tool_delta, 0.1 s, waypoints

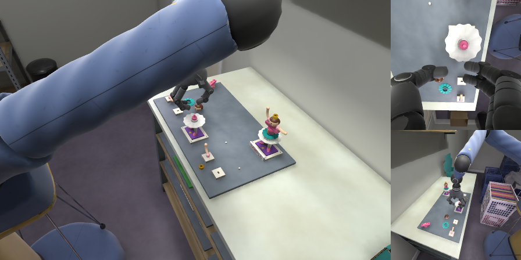R -5 646 817, 1 100 0, -92 1 -38, 30, tips 0 -27 158, 15 25 160, -15 26 161. Camera 764, 1 69 72, 100 -1 0

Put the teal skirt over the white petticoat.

R442485514500500475499t500500501i500500500m500500500
